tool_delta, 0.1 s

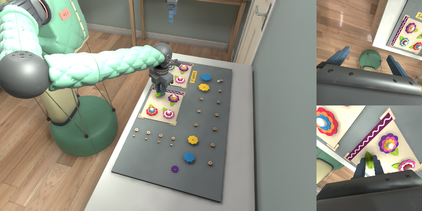R 15 699 760, 0 100 0, 69 0 -73, 23. L 81 531 1192, 0 100 0, -21 0 -98, 110. Camera 739, 0 72 69, 100 0 0

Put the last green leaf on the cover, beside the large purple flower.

R500500504500500500499 L500500500500500500500
